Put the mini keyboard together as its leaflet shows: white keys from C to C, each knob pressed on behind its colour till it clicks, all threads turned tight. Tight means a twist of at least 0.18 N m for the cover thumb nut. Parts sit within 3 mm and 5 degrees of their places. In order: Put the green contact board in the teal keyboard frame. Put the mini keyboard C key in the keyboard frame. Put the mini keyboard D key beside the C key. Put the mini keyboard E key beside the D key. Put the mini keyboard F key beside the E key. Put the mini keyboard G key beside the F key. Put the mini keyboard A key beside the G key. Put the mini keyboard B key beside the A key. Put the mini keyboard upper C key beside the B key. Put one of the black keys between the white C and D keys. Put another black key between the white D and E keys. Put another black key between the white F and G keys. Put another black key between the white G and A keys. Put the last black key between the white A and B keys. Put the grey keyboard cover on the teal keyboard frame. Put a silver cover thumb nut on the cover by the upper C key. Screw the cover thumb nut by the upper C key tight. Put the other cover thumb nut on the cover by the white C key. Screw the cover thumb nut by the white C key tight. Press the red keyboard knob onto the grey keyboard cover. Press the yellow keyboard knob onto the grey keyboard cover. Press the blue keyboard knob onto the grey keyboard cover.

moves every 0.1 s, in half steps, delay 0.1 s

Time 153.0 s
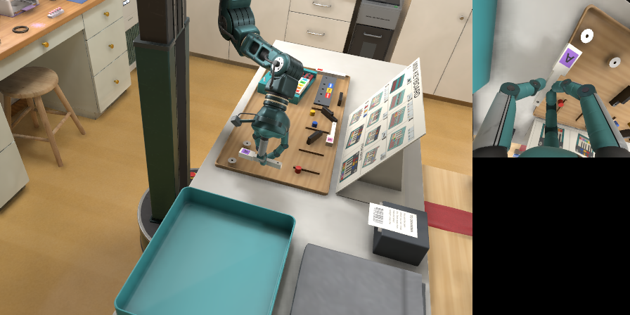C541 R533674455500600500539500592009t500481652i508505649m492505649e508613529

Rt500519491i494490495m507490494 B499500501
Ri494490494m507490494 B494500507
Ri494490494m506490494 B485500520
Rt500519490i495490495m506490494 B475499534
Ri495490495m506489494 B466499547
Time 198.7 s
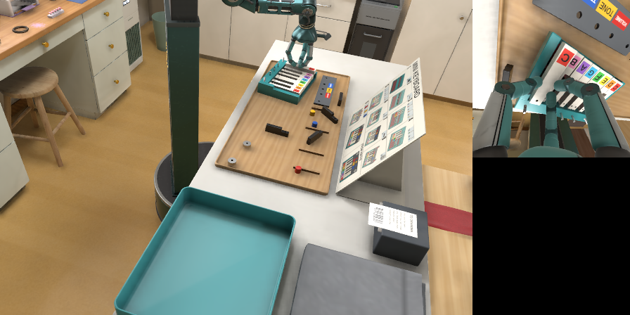C541 R574682606492598482457481412019t500475652i512507649m488507649e505614602

hold
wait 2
Rt500516493i491495494m508495495
Rt500508496i500500499m500500499
Rt500499500i509505503m491505503
Rt500497500i513507504m487507504
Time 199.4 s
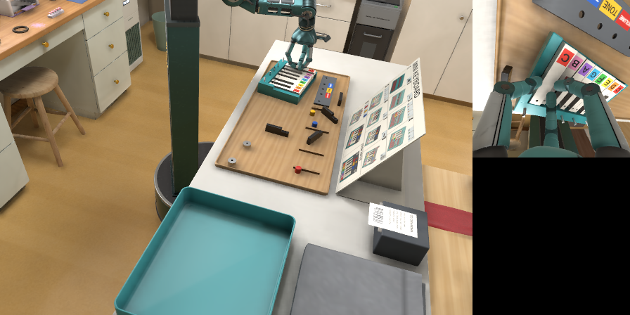C541 R574684606492598482457481412023t500474652i514508649m486508649e506614602

Rt500496501i513508504m487508504
Ri507504502m493504502
Ri502501500
Rt500497501
hold
Rt500497500
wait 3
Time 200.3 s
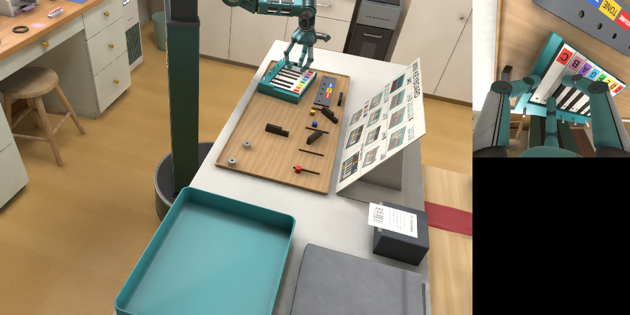C541 R574684606492598483457481412042t500471652i525514652m474515653e506614602

R500490500t500503501i497498500m504498500
R500478497t500504501
R500466484500508500500t500501500i499499500m502499499
R501464466500520500500t500505498i493496498m508496497
R502474426503538497500t500501500i499500500m501500500
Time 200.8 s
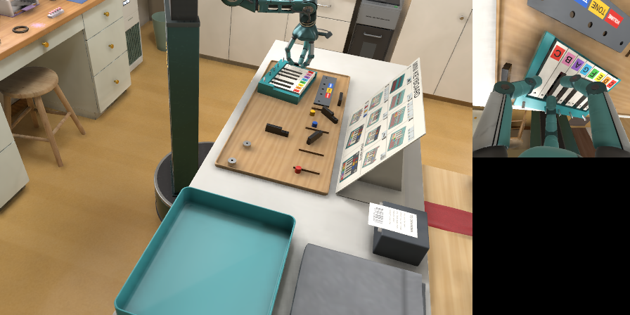C541 R574677603491598483451481415034t500474652i522513652m479512652e505614602

R503488392505556496500t500501500
R502496375505564496500
R502500369503566495500
R504500368503568495500
R504500368501568494500
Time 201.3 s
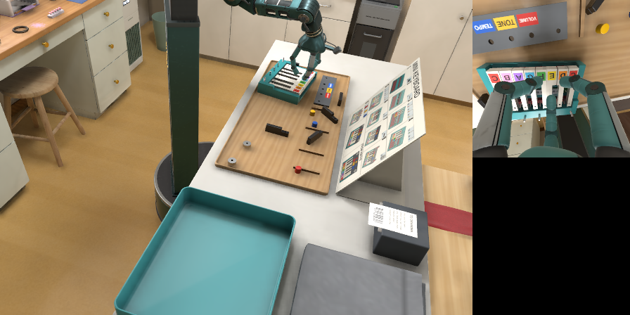C541 R574676570489599496411488456034t500475652i522512652m478512652e510614602

R502500369498568494500
R502500369499566493500
R504498368499566493500
R502498369497568493500
R502500369495568494500
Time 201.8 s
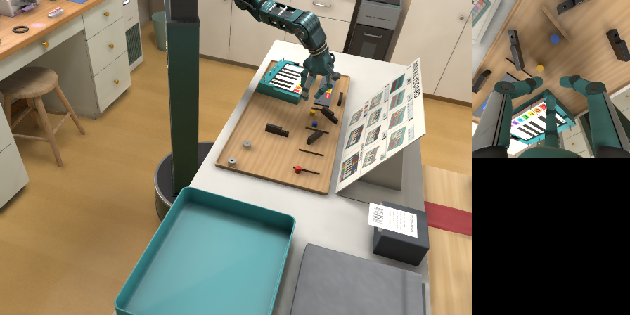C541 R575675538494600502401494512034t500475652i522513652m478512653e519613592

R502500372495566494500
R504504381495562494500
R502512398493554495500
R503524433495534497500
R502534468496516498500
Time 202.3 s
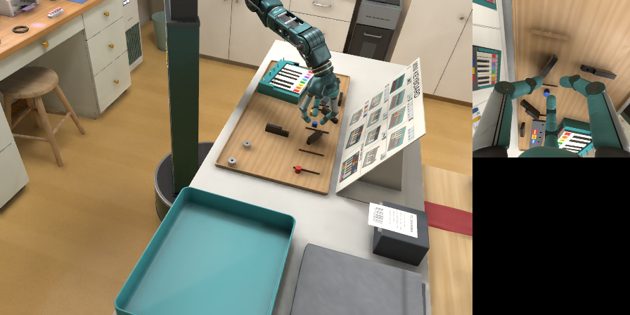C541 R576679506500600501423499564034t500475652i522513652m478512653e528607572

R502524490497506500500
hold
hold
hold
R498510501500502500500
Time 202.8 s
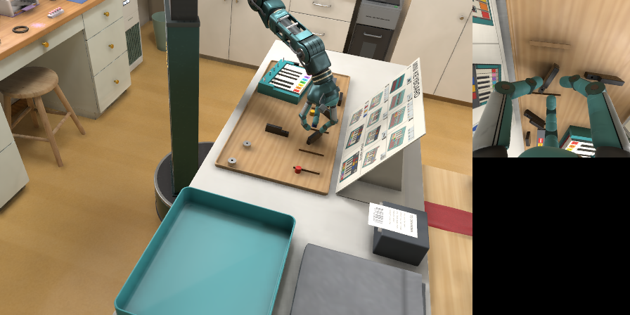C541 R576682505500600500425500566034t500475652i522513652m478512653e529606571

R498522504
R498530504
R498534501498500501500
R500528500
R500518500
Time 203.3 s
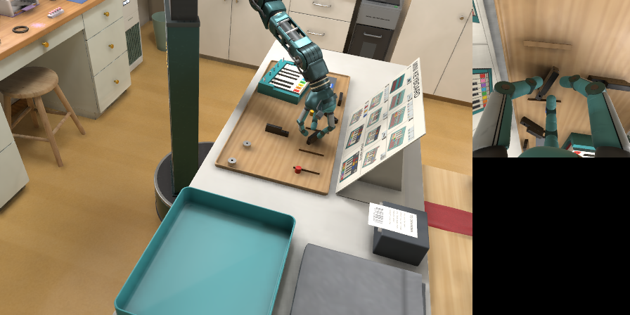C541 R575689506500600500426500567034t500475652i522513652m478512653e530605569

hold
R498502501
hold
hold
Rt500502500i498499500m503499500
Rt500508500i493496500m507496500
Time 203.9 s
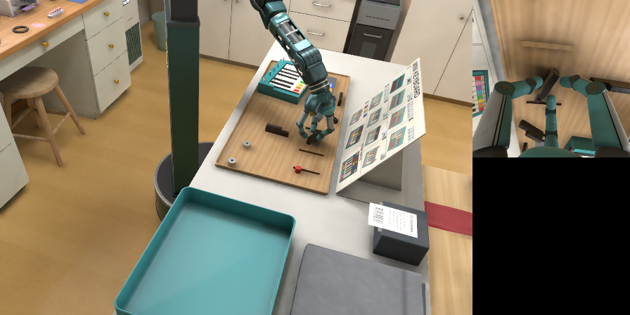C541 R575690506500600499426500567033t500475652i521512652m479512653e531605569

Rt500504500i497499500m502499500
Rt500505498i493496497m507496497
R500500500t500502500i498499500m502499500
Rt500503501i497498501m503498501
Rm502499501
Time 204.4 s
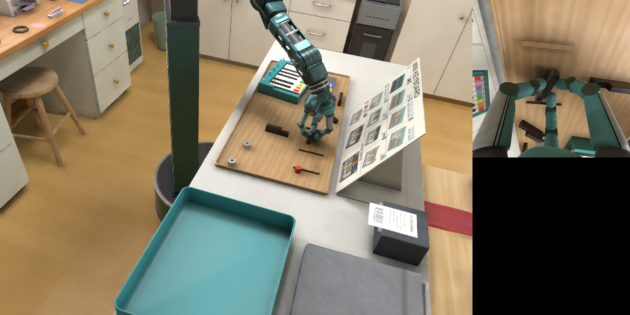C541 R575690506500600499426500567019t500482652i515509652m485509652e531605569

Rt500501499i499499499m502499499
Rt500507496i491495495m509495495
Rt500513493i485491490m515491490
Rt500515492i483490489m517490489
Ri487492492m513492492
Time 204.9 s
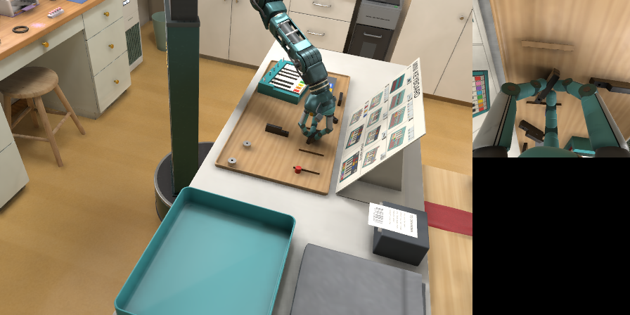C541 R575690506500600499426500567009t500482652i509505649m491505649e531605569

Rt500516492i487492491m514492491
Ri488493492
Rm512493492
R500496500
R500474500
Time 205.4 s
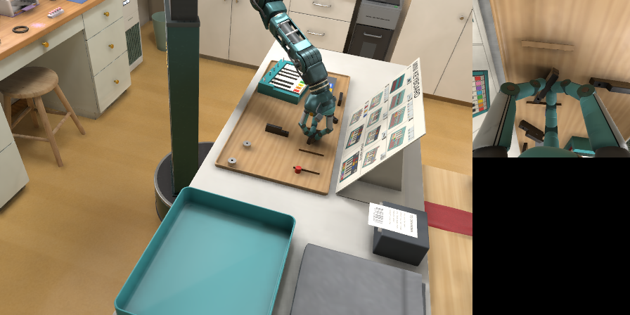C541 R575690505500600499426500567007t500481652i507504648m493504649e531605569

R500448503500498500500
R495424519500486500500
R487420541500468500500
R478446572502444499500
R471480598502422499500
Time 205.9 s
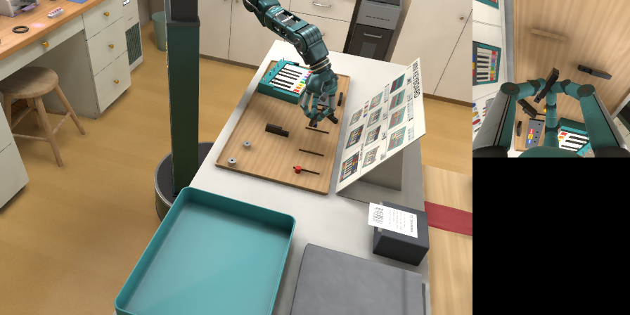C541 R574674512500600499415501553007t500481652i507504648m493504648e526609577

R468498610500412500500
R468500613502410499500
R470502612503408497500i491494494m510494494
R470502612503408497500
R470502612502410499500
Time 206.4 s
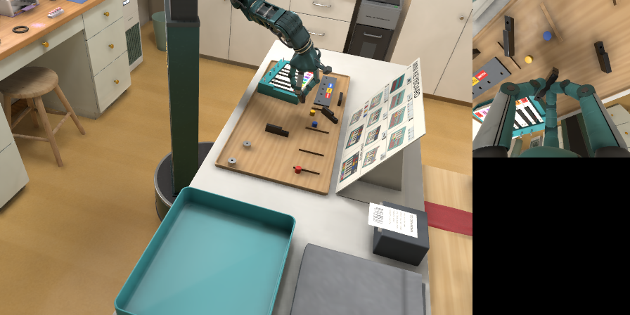C541 R564672545502600500406502465006t500481652i506504648m494504648e513614596

R468504610503412500500
R471506604504416499500
R475508590504426499500
R483518562506450501500i491494495m509493494
R491528536504472502500t500518491i492494494m509493494
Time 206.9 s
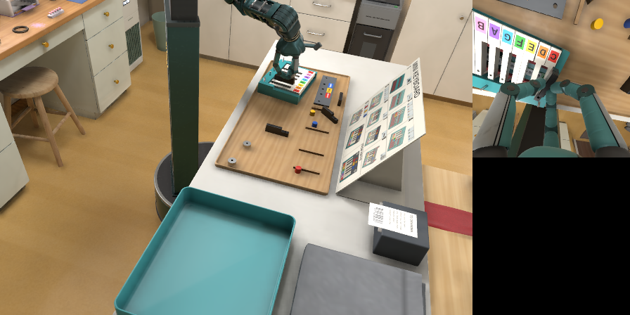C541 R557674569503600502447503415006t500481652i506504648m494504648e508614605

R497522515503486500500i492493494m509493494
Ri492493494m509493494
R500500500i492493494m509493494
Ri492493494m509493494
Ri492493495m508493494
R500506500500500503500i492493495m508493494
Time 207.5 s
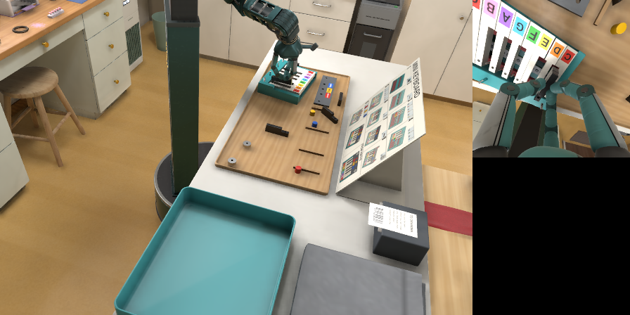C541 R556677572502600504455504411006t500481652i506504648m494504648e507614606

R500514500501500504500i492493494m508493494
R500516500i492493494m508492494
R500516500501500502500i492493494m508492494
R500518500i493492494m508492494
R498522501i493492494m508492494
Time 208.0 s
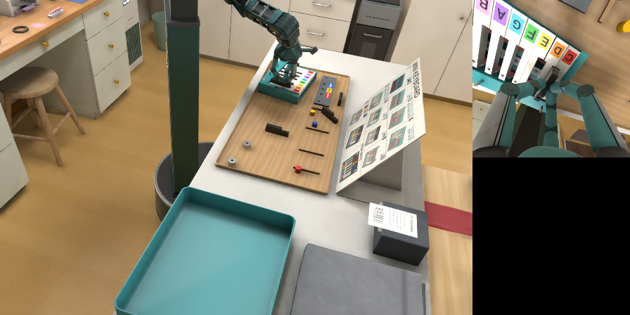C541 R556680572500600505455504411006t500481652i506504648m494504648e508614605

R498516501i493492494m508492494
Ri493492494m508492494
Ri493492495m508492494
Rt500519491i493492495m507492494
Rt500514494i495494496m506494496
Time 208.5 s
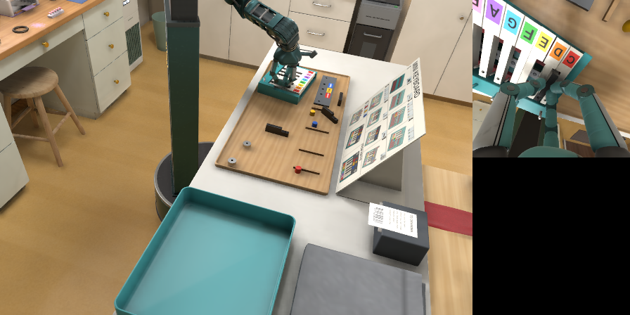C541 R556683572500600505455504411006t500481652i506504648m494504648e508614604

Rt500505498i498498499m502498499
Rt500499500i501500500m499500500
Rt500499500i501501500m499501500
Rt500499500i502501500m498501500
Rt500498499i502501500m498501500
Rt500497499i503502500m497502500
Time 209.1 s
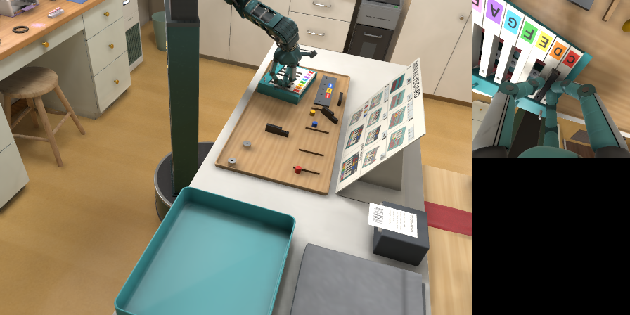C541 R556683572500600505455504411010t500478653i508505648m492505648e508614605

Ri502501500
R502500499t500499500i504503501m495503501
Rt500502501i506504503m494504503
Rt500502500i507504503m493504503
hold
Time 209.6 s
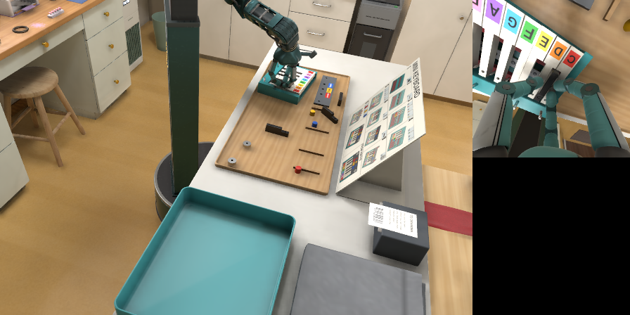C541 R556684572500600505455504411021t500477653i514508650m486508650e508614604

Rt500501500
R500498500i502501501
R500488500i502501501
R502478499
R509468492500504500500m499501501
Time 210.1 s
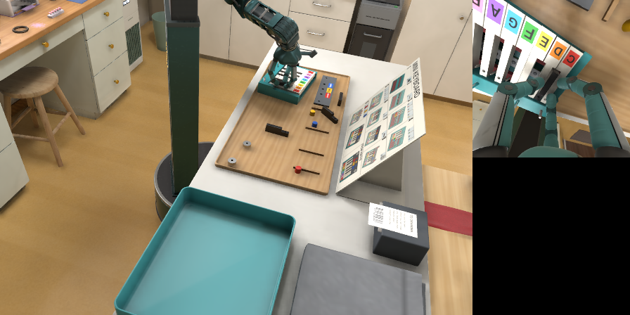C541 R556682572500600505455504411025t500478653i518510652m482510652e508614605

R522466482498510501500i501501501
R545476461497520500500
R569488442497530500500
R581496432497536500500
R584498429497538500500
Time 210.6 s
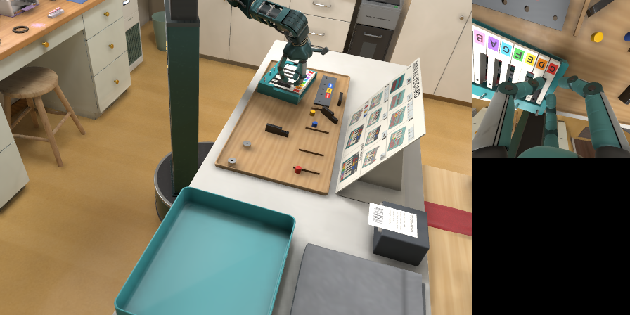C541 R565676564500600503442502418027t500478653i519511653m481511652e513614598

R584498429497538500500
R583500431497538500500
R576506438497534500500
R565514447496530498500
R539526466496520498500
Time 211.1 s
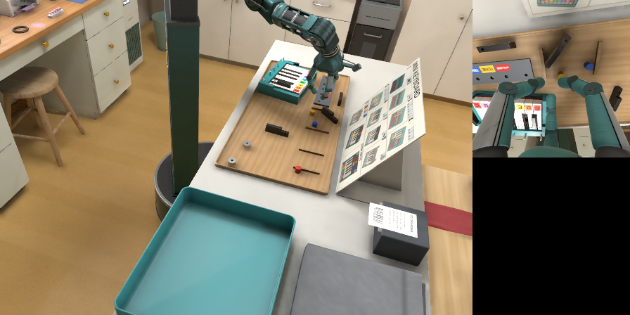C541 R590676544499600501416500445027t500478653i519511653m481511652e532608580

R516532485
R503522497499502498500
R500508500
R498502501
hold
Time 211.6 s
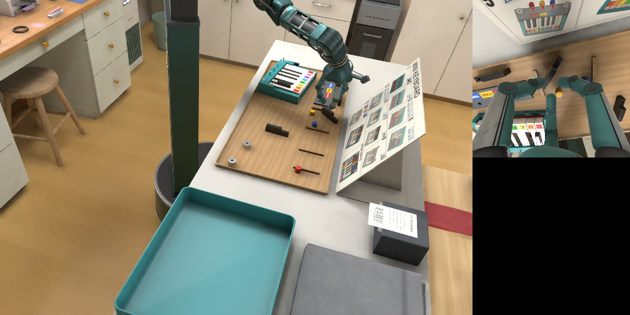C541 R594682540500600500413500451027t500478653i519511653m481511652e534607577

R500502500t500497500i502501500m498501500
R498510501i503502500m497502500
R498518504t500497500
R498528504
R498534501
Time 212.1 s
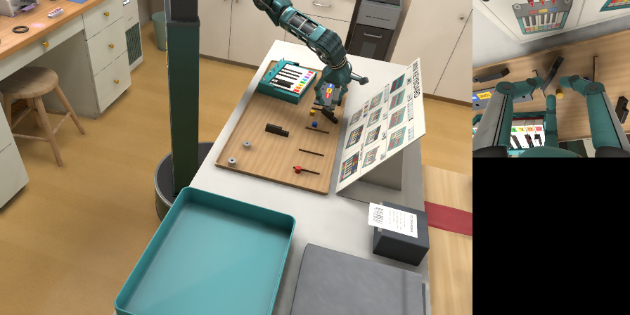C541 R594684541500600500413500451033t500475653i522512653m479512652e534607577

R500528500
R500518500
R500508500
hold
R500500500
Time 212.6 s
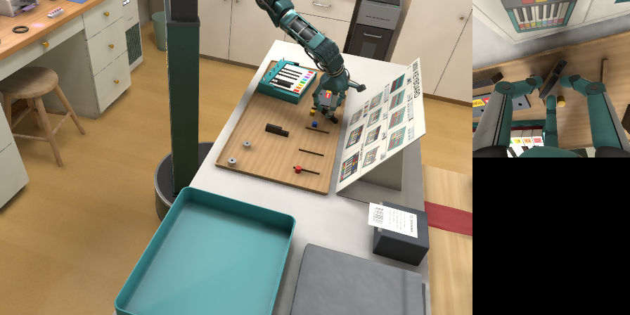C541 R593690541500600500413500451034t500475653i522513653m478513652e536606576

hold
Rt500503500i497498500m502499500
Rt500509500i492495500m507496500
Rt500502499i497499499m502499499
Rt500507497i491495496m509495496
Rt500504500i496498500m503498500
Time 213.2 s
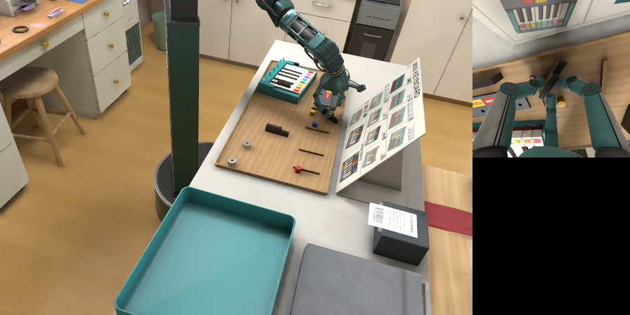C541 R594690541500600500413500451024t500480652i517510652m482510652e536606576

Rt500503501
Rt500496501i503502501m501499502
Rt500502499i497499499m502499499
Rt500509496i490494494m509495494
Rt500516493i482489490m516491490
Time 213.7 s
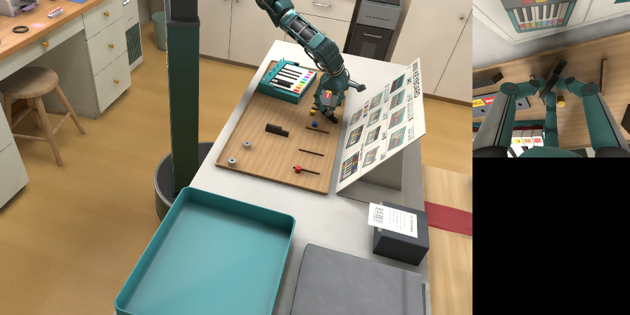C541 R593690541500600500413500451017t500482652i514508652m486508652e536606576

Rt500517492i482490489m517490489
Ri486492491m513492492
Ri488493493m510494494
Ri489493493m509494494
Rt500518491i490493493m509494494
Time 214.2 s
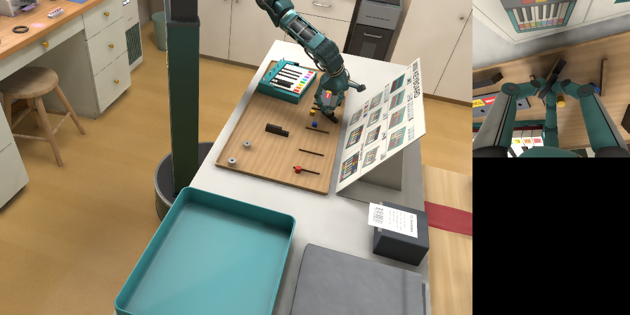C541 R593690541500600500413500451008t500482653i508505649m492505649e536606576

R500496500i490493493m509493495
R500474500i490492493m508493495
R498448501500498500500i490492493m508493495
R495424507499486498500i490492493m507493494
R489418514497468497500i491492493m507492494
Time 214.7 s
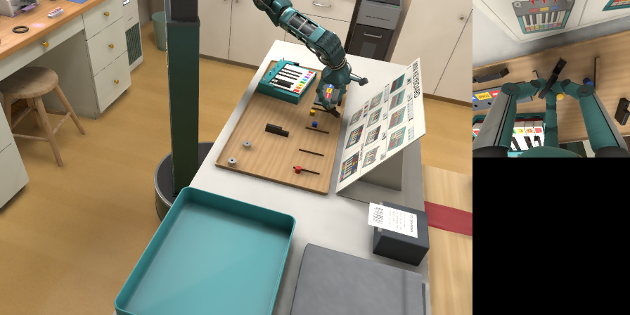C541 R593682541501600499414500449008t500482652i508505650m492505649e534607578

R482444522495442497500t500519490i491491493m507492494
R475478530493422498500i491491493m507492495
R474494534490414498500i491491493m506492495
R474496534485412494500i492491493m506491495
R474496534478414492500i492490493m506491495
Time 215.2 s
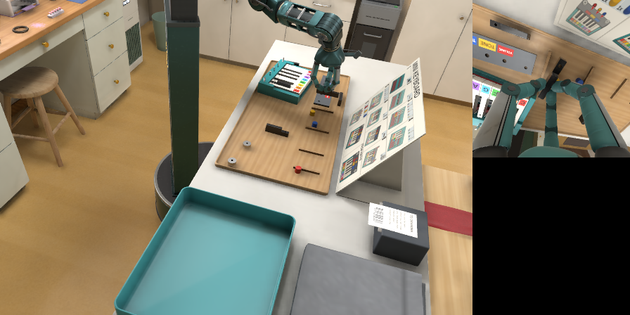C541 R588672548507600493461497408008t500482652i508505650m492505649e530609581

R472496535473416489500i492490493m505491495
R466498538467420488500i492490494m505490496
R458498544463422489500i493490494m505490496
R445500552464420493500i493490494m504490496
R433504557466420499500t500520490i493490494m504490496
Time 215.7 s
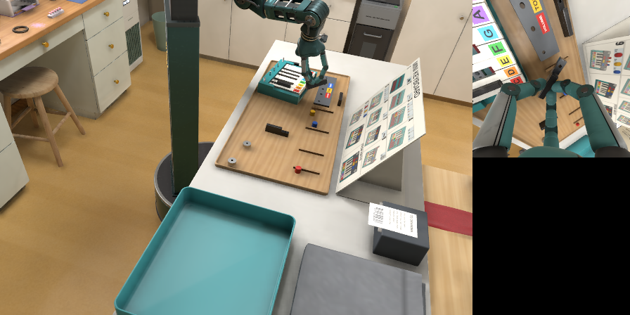C541 R576671560531592477541465416008t500482652i508505650m492505649e514614599

R434506556471418508500i493490494m504490495
R443504551473418514500i494490494m503490495
R466498535474418516500i494490494m503490496
R492494519474416516500t500520489i494490494m503490496
R513492510477416519500i495489494m503490496
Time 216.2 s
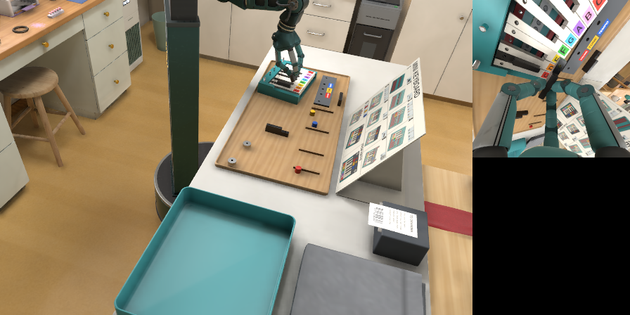C541 R565671571539590480586457473008t500482652i508505650m492505649e499613608

R519492508479418522500i495489495m503490497
R510494512483420527500i495489495m502490497
R496498521484420531500i495489495m502489497
R486504527488420536500i495489495m502489496
R481508528492422538500i495489495m502489496
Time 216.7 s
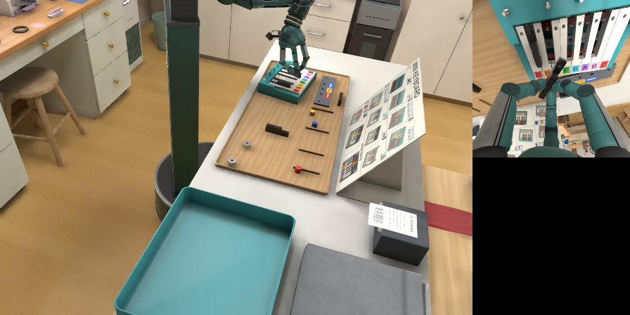C541 R566670575527596491584481550008t500482652i508505650m492505649e501613604

R480512526496428537500t500521488i496489495m502489496
R483518524498438532500i496489495m502490496
R490526516499458524500i496488495m502490496
R496532508499476518500i496488495m502490496
R498522504500490510500i496488495m502490497
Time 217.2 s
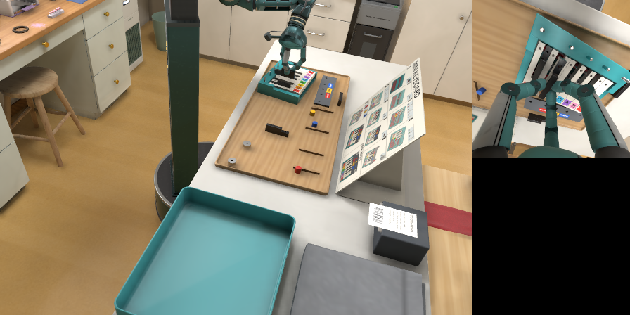C541 R561675581501600496547503588008t500482652i508505650m491505649e502614602

Ri497488495m502490497
Ri497488495m502490497
Rt500520489i497488496m502490497
R500502500i497488496m502490497
R500510500503502497500i497488496m502490497
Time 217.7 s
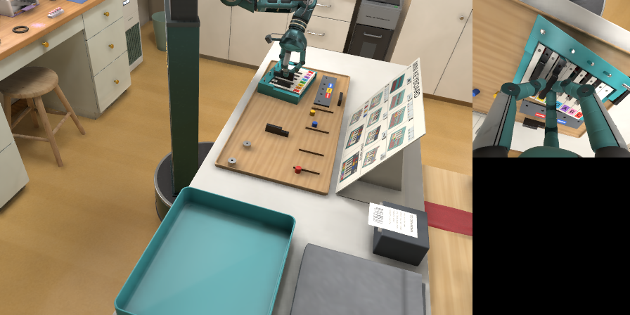C541 R561677581498600496545504589008t500482652i508505650m491505649e504614602

R501516502505502496500i496488495m502490497
R501516502503502497500i496488495m502490497
R500514500i496488495m502490496
R500512500i496488495m502490496
R500512500i496488495m502490496
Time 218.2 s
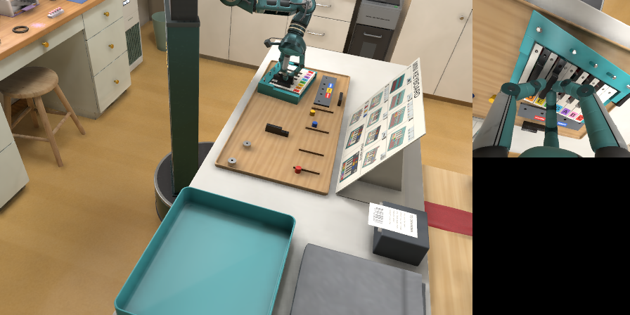C541 R561681581500600498546502589008t500482652i508505650m491505649e504614602

Ri497488495m503490497
Ri497488495m502490497
Ri497488495m503490497
Ri497488495m503490496
Rt500516492i497491497m503494498
Rt500505498i499497499m501497499
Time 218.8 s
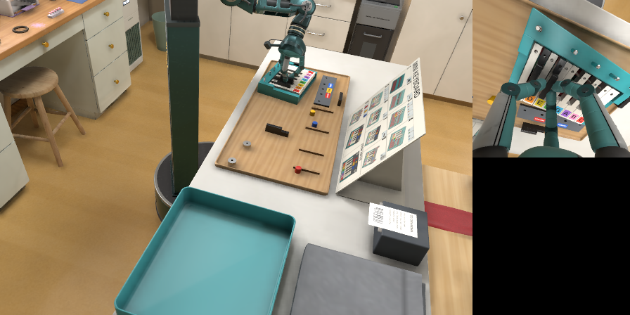C541 R561682581500600498546502589008t500482652i508505650m491505649e504614602

Rt500499500i501500500m499500500
Rt500499500i501501500m499501500
Rt500499499i502501500m498501500
Rt500499499i503502500m497502500
Rt500498499i503502500m496502500
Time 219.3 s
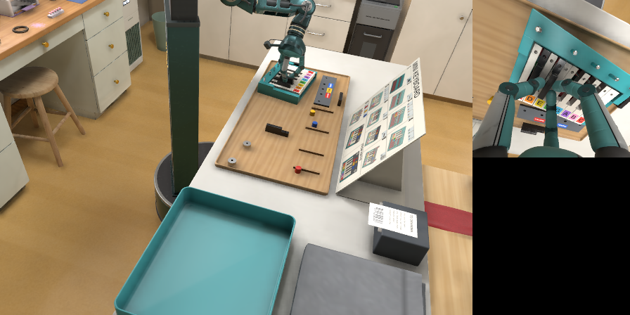C541 R561682581500600498546502589014t500479652i510506650m490506649e504614602

hold
Rt500499500i504502501m497502501
Rt500501501i505503502m496502502
hold
hold
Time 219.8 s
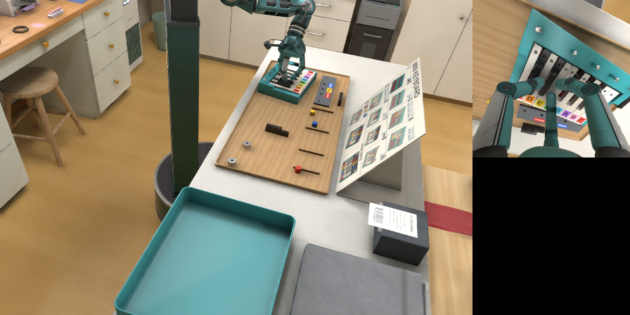C541 R561682581500600498546502589022t500478652i515509651m485509651e504614602

Rm498501501
R501498502500498500500t500498500i504502501m496502501
R499480508500494500500t500496500i505503501m495503501
R498464523500486500500
R498470555500462500500
R498484589501438502500
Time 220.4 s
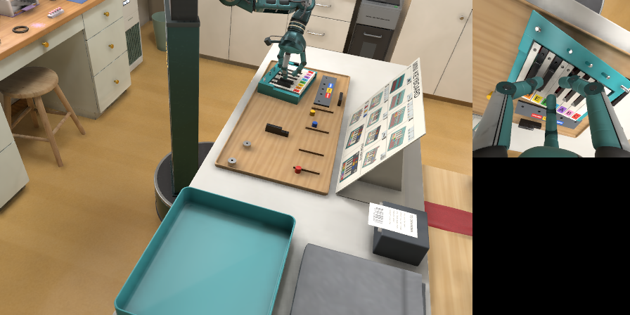C541 R561677585500600498538502593033t500475653i521512653m479512652e501613601

R499494607503426500500
R498500612503424500500
R498500612503422500500
R498500612503422500500
R498502612503422500500
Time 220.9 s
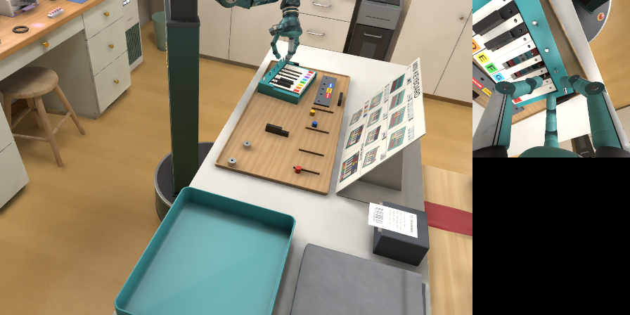C541 R560675614501600498469502595034t500475653i522512653m479512652e501613594

R498502612504422502500
R498500612504422502500
R498500612503424500500
R499500604503430500500
R500500592501436502500
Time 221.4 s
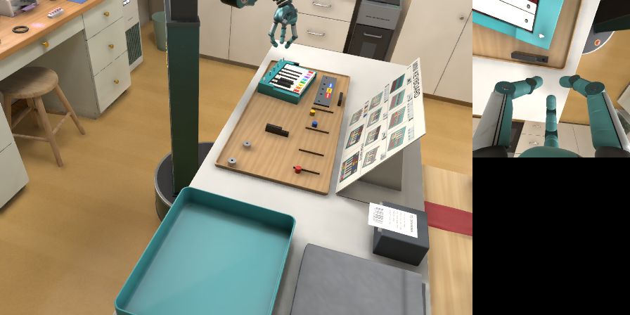C541 R559676645501600499414501550034t500475653i522512653m479512652e509614599

R499500572501450502500
R499500550503466500500
R500500526503482500500
hold
hold
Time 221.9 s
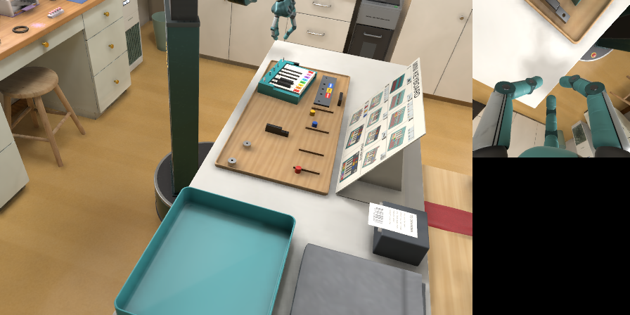C541 R559676659500600500402500518034t500475653i522512653m479512652e511614604

hold
R500500500 B498500497
B492500488
B483500474
R496498498 B473501461
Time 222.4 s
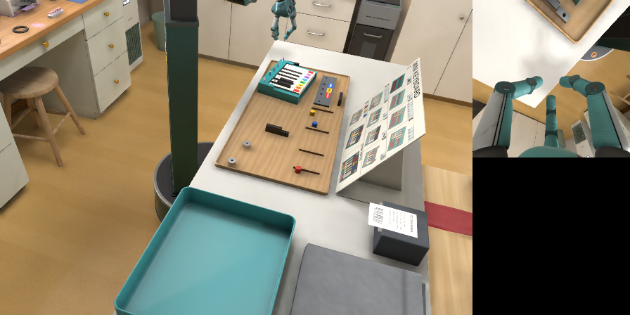C541 R559676658500600500402500520034t500475653i522512653m479512652e510614603

B465502449
B459502441
R496498498 B455503435
R500500500 B451503429
B449504426
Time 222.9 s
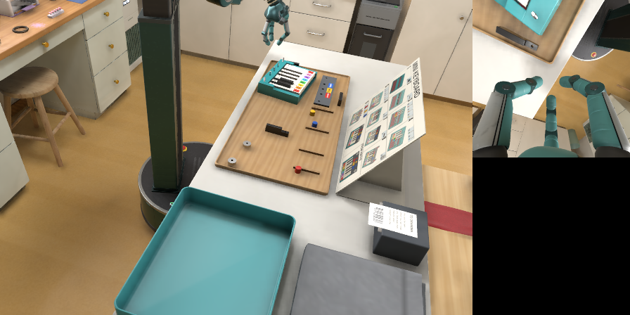C541 R548675639500600500409500542034t500475653i522512653m479512652e485614597

B450504426
B452503430
B455503437
B459502442
B466502451
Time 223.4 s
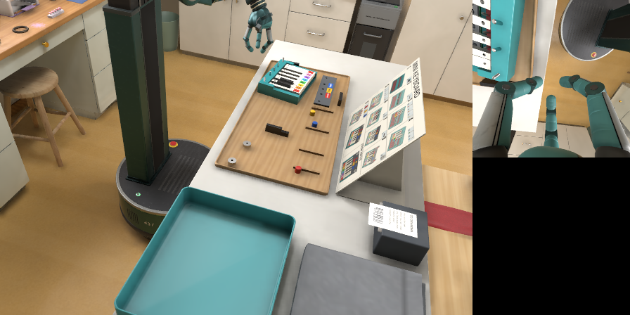C541 R532675623500600500422500563034t500475653i522512653m479512652e464614597

B474501462
B483501475
B492501488
R506502501 B502501493
B515500486
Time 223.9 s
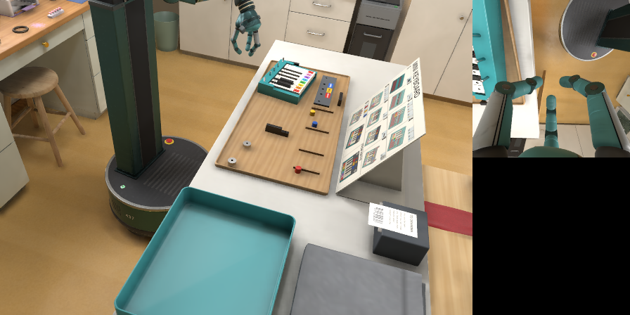C541 R522675616500600500431500572034t500475653i522512653m479512652e452614599

B528500472
R505502496 B540499459
R505502493 B549498449
B556497442
B561497440
